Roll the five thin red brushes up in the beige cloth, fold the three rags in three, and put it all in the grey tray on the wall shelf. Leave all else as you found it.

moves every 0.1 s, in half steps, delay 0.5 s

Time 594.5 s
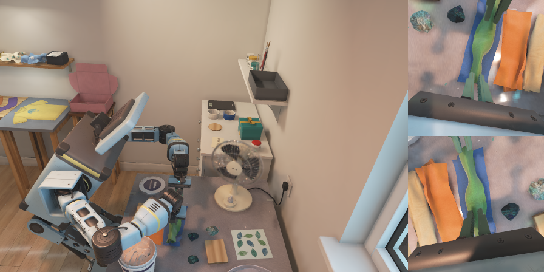C530 R480762496501596528600500496010e430711421 L483761530499594467400500503009e458717620

L501500506502500500500
hold
hold
R500512500498500500500
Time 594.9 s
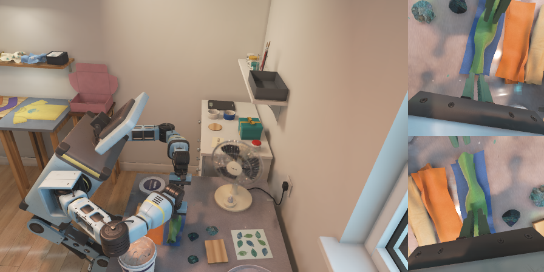C530 R481763501501598521600500496010e435710427 L483761536499595469400500503009e457717624

R500522502498500501500
R500526500498498501500
R500524498496500499500
R500524500496500499500
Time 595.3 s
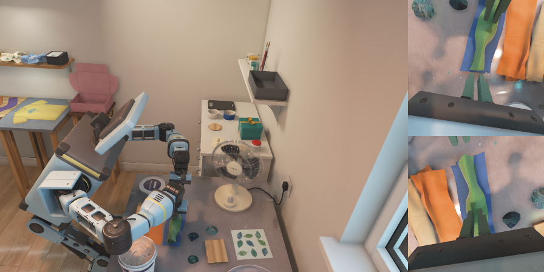C530 R481763502501598521600500496010e436709428 L483761537499595469400500503009e457716625

R500524502496500501500
R500526500
R498524500496500499500
R500514500498500500500
